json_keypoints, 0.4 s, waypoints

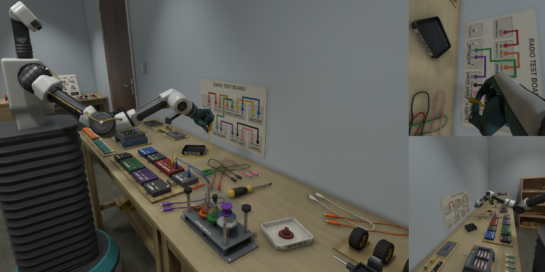R 657 -526 171, 51 -43 -75, 69 72 6, 1, tips 19 35 106, 19 56 108, 7 45 62, -10 43 56, -22 42 51. Base. Camera -45 -1506 533, 53 79 -31, 82 -57 -3
{"arm": {"points": [595.5, -474.6, 260.8, 649.4, -533.5, 170.7, 663.6, -518.8, 171.9], "thumb": [19.1, 35.0, 105.8], "index": [18.6, 55.8, 108.3], "middle": [6.6, 45.2, 62.5], "ring": [-10.2, 42.8, 55.6], "little": [-22.1, 42.2, 50.6]}, "base": [0.0, 0.0, 0.000]}

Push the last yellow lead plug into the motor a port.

{"arm": {"points": [589.7, -472.7, 265.1, 643.9, -531.6, 175.1, 658.0, -517.0, 176.3], "thumb": [19.7, 46.0, 99.9], "index": [21.1, 44.9, 101.5], "middle": [6.6, 44.5, 62.4], "ring": [-10.5, 43.2, 56.1], "little": [-21.7, 42.2, 50.7]}, "base": [-70.0, 23.6, 0.000]}
